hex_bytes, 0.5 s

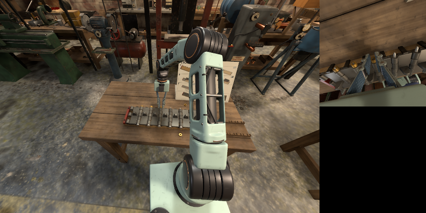R 10 595 506, -3 95 -32, 100 0 -8, 16. Base. Camera 641, 0 77 64, 100 0 0

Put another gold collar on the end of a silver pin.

80A8007E18079C67FFFFF800800800
